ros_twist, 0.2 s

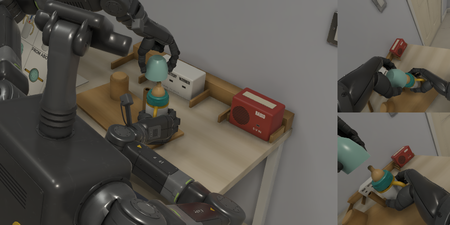R 479 206 75, 57 76 -31, 80 -60 0, 50, tips 15 14 124, 22 78 125, 4 80 125, -12 80 121, -27 75 109. L 474 213 221, 0 2 -100, -93 36 0, 52, tips 16 -13 124, 24 -80 125, 6 -79 125, -10 -42 56, -22 -42 51. Base. Camera -353 -722 957, 56 59 -57, 76 -65 7

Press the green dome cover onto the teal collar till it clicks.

right_twist: {linear: {x: -0.001, y: 0.003, z: 0.000}, angular: {x: 0.00, y: 0.00, z: 0.00}}
right_gripper: {position: 0.035}
right_thumb: {thumb_x: 0.000, thumb_y: 0.000, thumb_z: 0.000}
right_index: {index_x: 0.000, index_y: 0.000, index_z: 0.000}
right_middle: {middle_x: 0.000, middle_y: 0.000, middle_z: 0.000}
right_ring: {ring_x: 0.000, ring_y: 0.000, ring_z: 0.000}
right_little: {little_x: 0.000, little_y: 0.000, little_z: 0.000}
left_twist: {linear: {x: 0.014, y: -0.025, z: -0.114}, angular: {x: 0.00, y: 0.00, z: 0.00}}
left_gripper: {position: 0.038}
left_thumb: {thumb_x: 0.000, thumb_y: 0.000, thumb_z: 0.000}
left_index: {index_x: 0.000, index_y: 0.000, index_z: 0.000}
left_middle: {middle_x: 0.000, middle_y: 0.000, middle_z: 0.000}
left_ring: {ring_x: 0.000, ring_y: 0.000, ring_z: 0.000}
left_little: {little_x: 0.000, little_y: 0.000, little_z: 0.000}
cmd_vel: {linear: {x: 0.000, y: 0.000}, angular: {z: 0.00}}
